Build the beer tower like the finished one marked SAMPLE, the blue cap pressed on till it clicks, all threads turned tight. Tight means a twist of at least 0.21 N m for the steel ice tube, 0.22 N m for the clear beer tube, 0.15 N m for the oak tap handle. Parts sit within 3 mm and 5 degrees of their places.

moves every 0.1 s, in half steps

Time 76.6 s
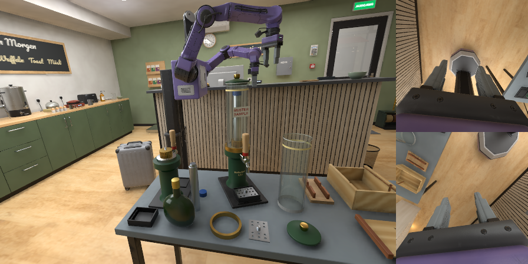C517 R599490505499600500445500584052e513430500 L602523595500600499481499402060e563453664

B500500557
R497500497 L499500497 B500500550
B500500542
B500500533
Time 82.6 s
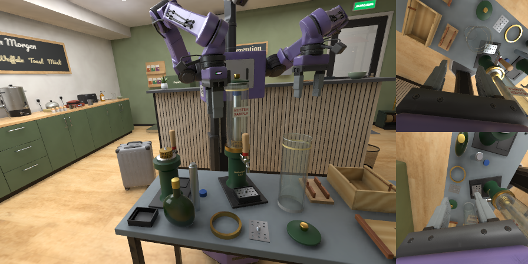C517 R511531380500600500474499596052e471442447 L594523409500600500401500487060e649453470

R511646487498404499500
R511646489498404499500
R511646487498404499500
R511646489498404499500
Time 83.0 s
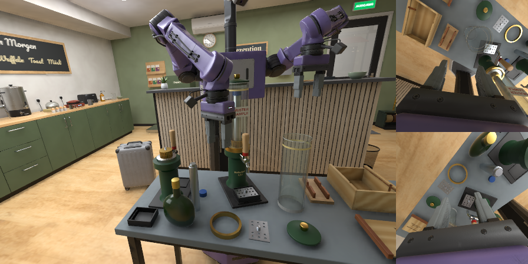C517 R513554378500600500429500571052e472454438 L594523409500600500401500487060e649453470

R511646487498404499500
R511646487498404499500
R511646487498406499500
R509646486498406499500e526604465
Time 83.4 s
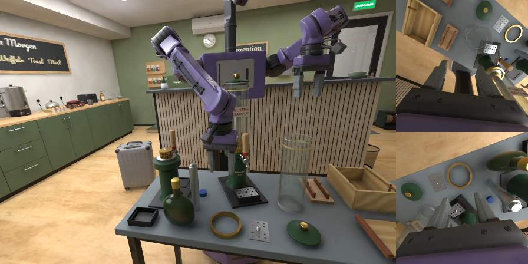C517 R515576376500600500404500527052e474469430 L594523408500600500401500487060e649453470

R509642488498410499500
R509634488498414499500
R508620490498428499500
R507606492498442499500
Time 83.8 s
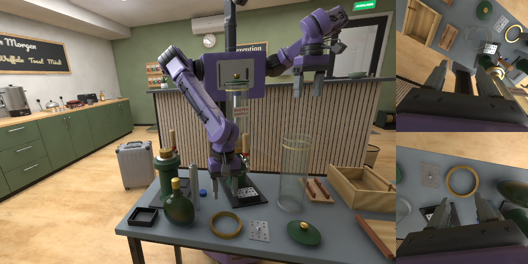C517 R516596375500600501401500483052e478485426 L594523408500600500401500487060e649452470

R504586495498462499500
R501566496498478499500
R501540498
hold
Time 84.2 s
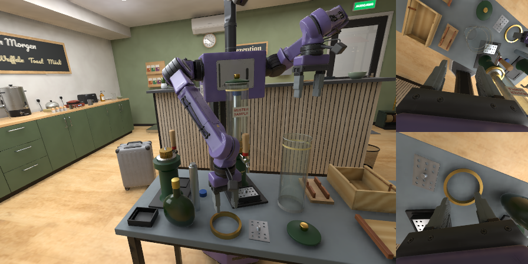C517 R517607374500600500405500470052e481496426 L594523408500600500401500487060e649452470

R500508500
hold
hold
hold
R498512499
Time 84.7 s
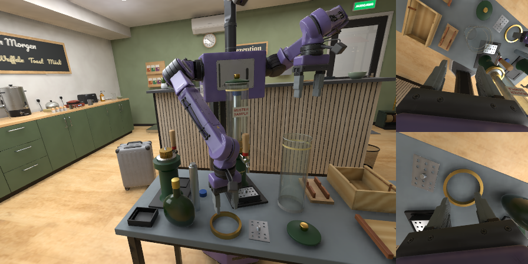C517 R517607374500600500405500470052e481497426 L594523409500600500401500487060e649453470

R499526497
R498544499
R498556499
R498560499499498502500
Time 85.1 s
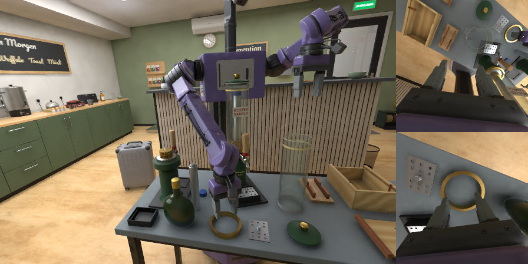C517 R516614374500600500405500470052e482502426 L594523409500600500401500487060e649452470

R498558499
R498548499
R500538500500500500500
R500524500
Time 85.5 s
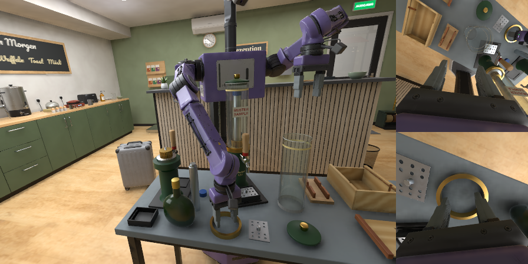C517 R516621374500600500405500469052e485509428 L594523409500600500401500487060e649452470

R500516500
hold
R500506500500500500527
R501500498
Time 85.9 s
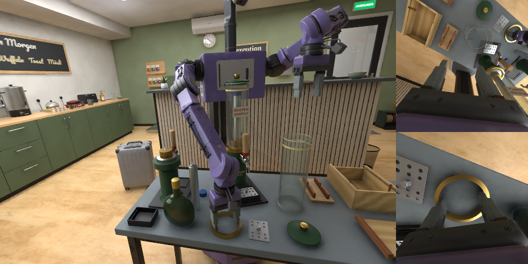C517 R516623374500600500405500470070e486512428 L594523409500600500401500487060e649453470

R500496500
R500494500
R500492500
hold
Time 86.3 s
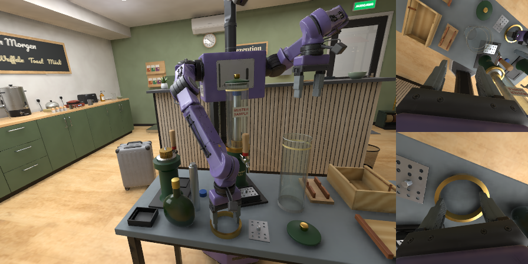C517 R516622373500600500405500469071e486511428 L594523408500600500401500487060e649453470

hold
hold
R500498500
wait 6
R499474502
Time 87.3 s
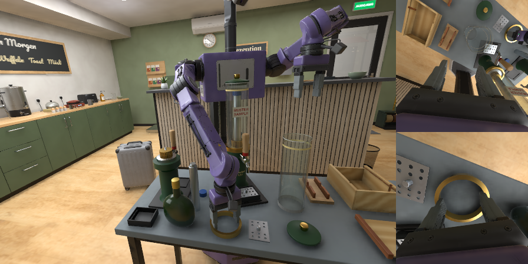C517 R516622373500600500405500469071e486511428 L594523408500600500401500487060e649453470

R499446502
R494406504500504500500e468402483
R488380510502510501500
R479360516504516501500
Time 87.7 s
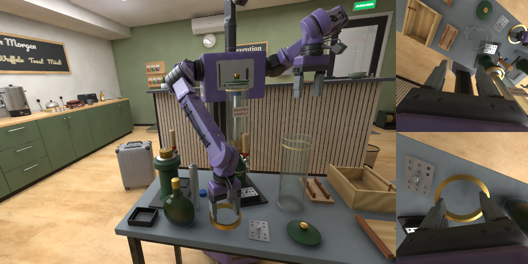C517 R516613374500600500405500470071e482500426 L594523408500600500401500487060e649453470

R472352522506520502500
R467348526506522502500
R463348531506522500500
R454352536506524500500
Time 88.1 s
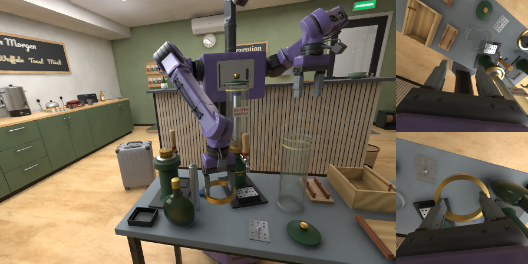C517 R511588377499600502402500481071e473480428 L594523408500600500401500487060e649453471

R444358545506524500500e429386550
R427374557504526501500
R411392569504524501500
R396414580504524501500
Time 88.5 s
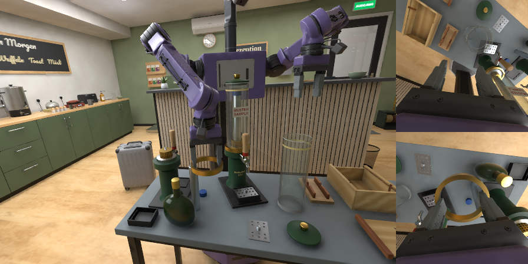C517 R501568385499600504400500494071e461463436 L594523408499600500401499487060e649453470

R389432588502524501500
R383446592502524501500
R382458596500524500500e402458610
R384472597500522500500e411468614
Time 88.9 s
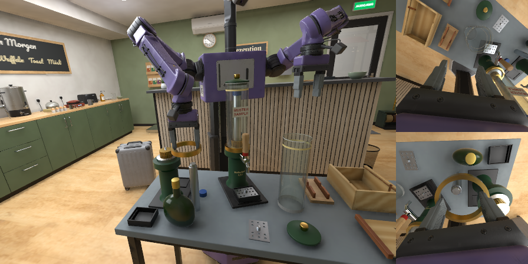C517 R483559398500600504400500507071e445454451 L594523408500600500401500487060e649453470

R388484596498522499500
R401498591497518501500
R417510577495516502500
R444526556
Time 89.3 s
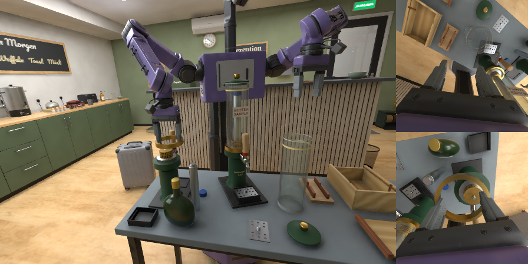C517 R469557410501600502401500517071e434451468 L594523409500600500401499487060e649453470

R468536533
R485530516
R494518504
hold
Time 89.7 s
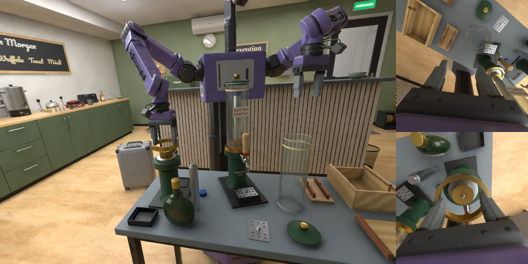C517 R463562416500600500402500520071e432452470 L594523408500600500401500487060e649453471

hold
hold
hold
R500500500
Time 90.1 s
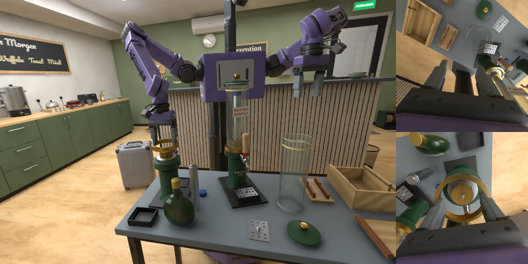C517 R463562416500600500402499520071e432452470 L594523409500600500401500487060e649453471

hold
hold
hold
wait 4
R499510502
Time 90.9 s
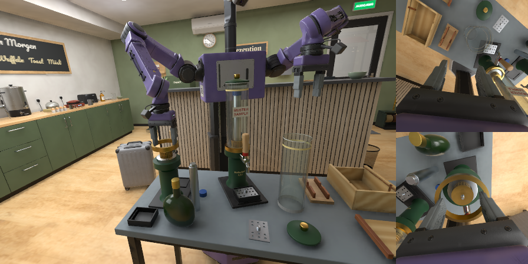C517 R463562416499600501402499520071e432452470 L594523408500600500401500487060e649453470

R497522501
R497536501
R497542501
R497544501
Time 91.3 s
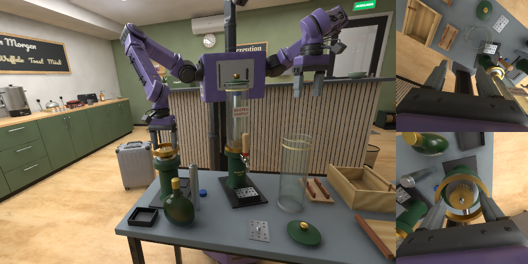C517 R463568416499600501402499520071e431454468 L594523409500600500401500487060e649453471

R500538500
R500532500
R502524501
R500520500
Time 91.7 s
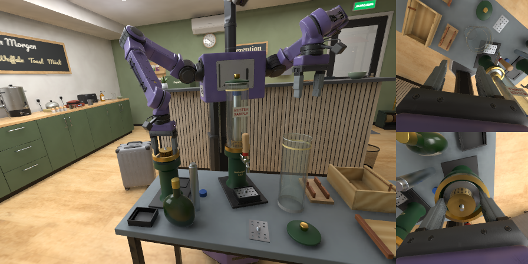C517 R462573416499600501402499520071e431457465 L594523408500600500401500487060e649453471

R500516500
R500510500
hold
hold
hold
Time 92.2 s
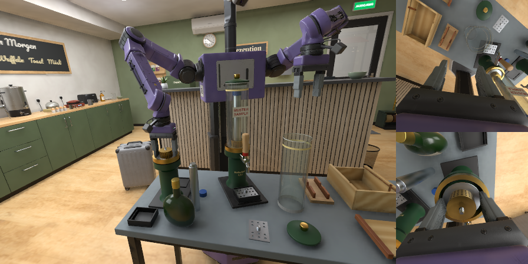C517 R462574416500600500402499520071e431458464 L594523409500600500401500487060e649453471

R499500502500500500490
hold
R500500500
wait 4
R500476500
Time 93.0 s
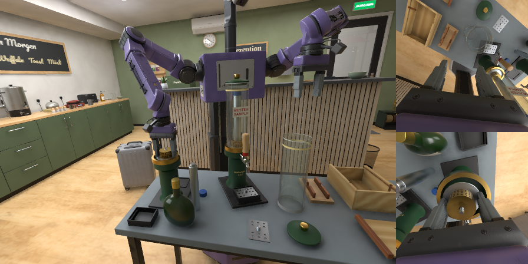C517 R462574416500600500402499520061e431458464 L594523409500600500401500487060e649453470

R503450497
R522426476496494500500
R546416451489488502495
R578420429478480502500e535462486
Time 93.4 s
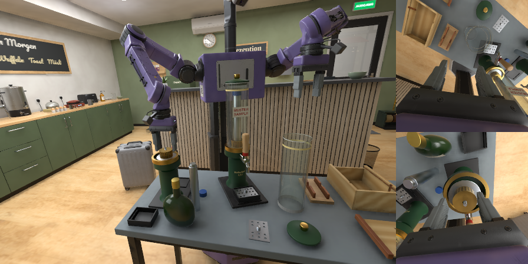C517 R465566413499600498402500518060e432455467 L594523409500600500401500487060e649453470

R601428417467474502500
R618438415458470503500
R626442418452468501500
R623448425453470499500
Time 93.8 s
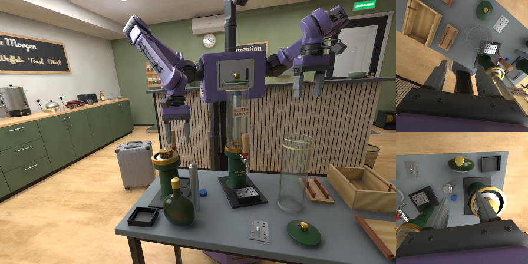C517 R481555400499598479400499503056e440449462 L594523408500600500401500487060e649453470

R614452432456472496500
R599460444463476496500
R581468456470480495500
R554478471480486497500
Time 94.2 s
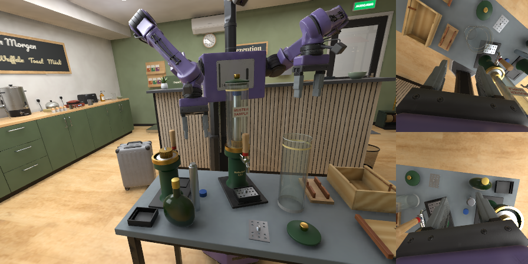C517 R497548391504591459401499490056e448445457 L594523409500600500401500487060e649453470

R529488485
hold
hold
hold
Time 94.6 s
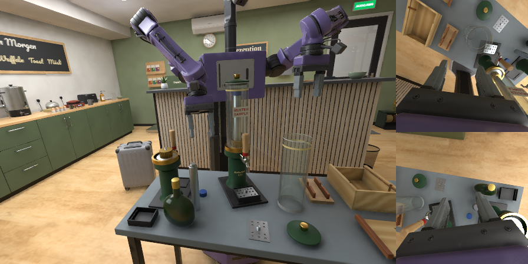C517 R501547389506589455401500486056e449445457 L594523409500600500401500487060e649453470

hold
hold
hold
R498500499
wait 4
R500500500 B500500495
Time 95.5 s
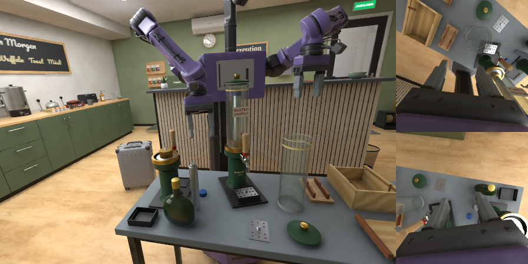C517 R500547389506589455401500486056e449445457 L594523409500600500401500487060e649453470

B500500485
B500500473
R496502500 B500500462
L494500500 B500500452
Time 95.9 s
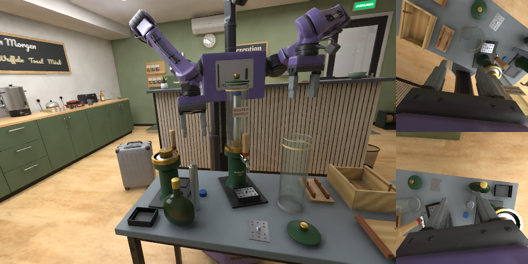C517 R492547392503589455400500493056e445445463 L587523406499600500400499493060e646453464

B500500442
R497500501 B500500434
B500500428
B500500423
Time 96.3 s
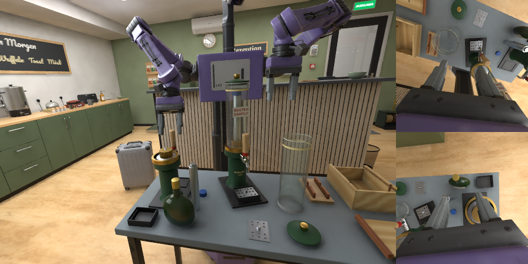C517 R469547403495589455401500511056e435445482 L565523400499600500401499511060e633453446

B500500419
B500500416
R499498502 B500500415
B500500415
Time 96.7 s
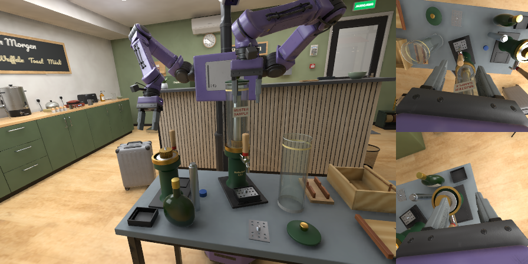C517 R442547424485589458406500534056e428445509 L535523398500600500406500534060e612453428

L500498500 B500500417
B500500421
B500500427
B500500434
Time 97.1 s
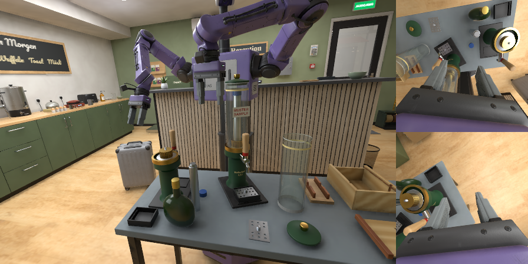C517 R422547450476589462416500554056e428445535 L507523404500600500416500554060e589453415

B500500441
R501500498 B500500450
B500500460
L503500499 B500500471
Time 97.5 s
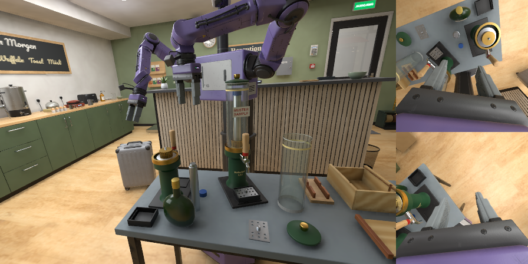C517 R413547469470589466425500566056e430445552 L489523411500600500425500566060e572453410

R503500497 B500500482
hold
L505500498
hold
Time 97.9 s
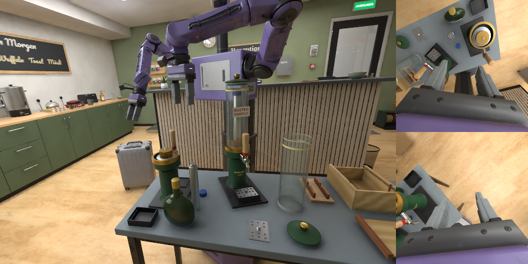C517 R411547473469589467427500568056e431445556 L486523412500600500427500568060e569453409

R501500498
hold
hold
R503502499 L500504500
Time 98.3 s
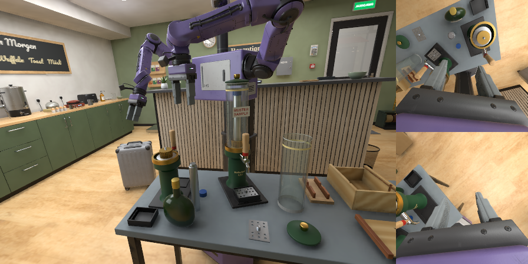C517 R411547472469589467427500568056e431445555 L486523412500600500427500568060e569453409

R519516495500494500500 L504524491500496500500
R540536490500488500500 L507552481500490500500
R566560485500482500500 L510584469500484500500
R583576478500478500500 L511608459500480500500
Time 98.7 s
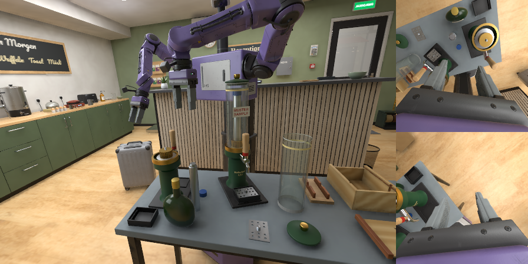C517 R416551471471589466424500565056e430446552 L487529410500600500424500565060e569455407

R595588476500474500500 L513624454500476500500
R602592475500472500500 L514630452500474500500
R606596474500470500500 L513630454500476500500
R608596475498470499500 L514624458500478500500
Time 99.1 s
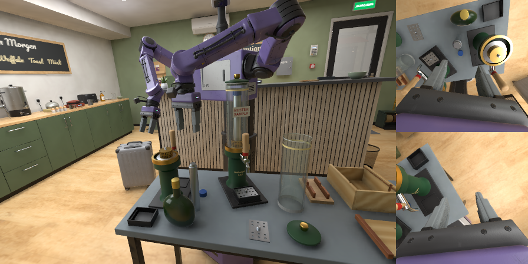C517 R431565467475589462415499553056e427453541 L489548403500600500416500555060e568464403

R608596475499470497500 L512612464500482500500
R606596474499470497500 L509598471500484500500
R604594476498470499500 L505580481
R602592475498472499500 L504564489
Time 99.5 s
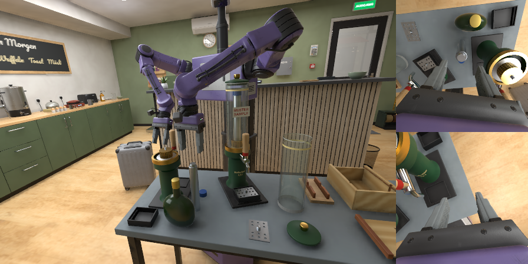C517 R447580463482589459408500539056e424466528 L490565398500600501412500547060e565472400

R594586478498474499500 L502540494
R584576481500476500500e520574426 L501520498497498501500
R572564485500480500500e522560438
R556550487500484500500
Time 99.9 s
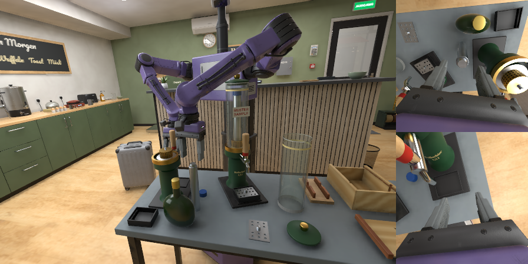C517 R460593460488589457404500527056e426478516 L491570397500600500411500546060e564474400

R540532492 L501500503500500500500
R521518495498494499500
hold
L500498500
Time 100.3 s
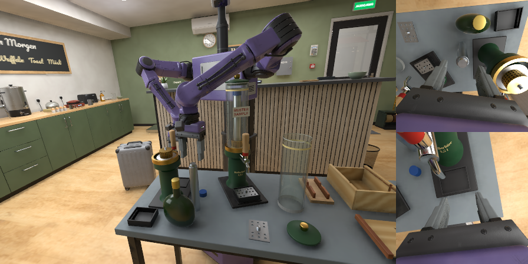C517 R465597458490589456403500522056e428482512 L491570397500600500411500546060e564474400

hold
hold
L500500500
hold
L500510500
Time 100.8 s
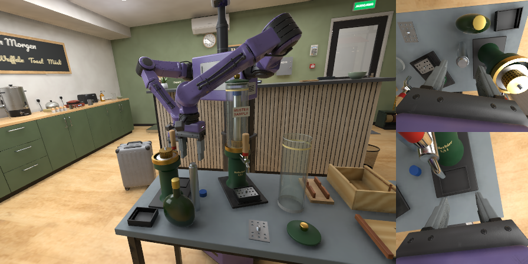C517 R465597458490589455403500522056e428483512 L491570397500600500411500546060e564474400

L500526500
L500546500
L499566497
L499576497
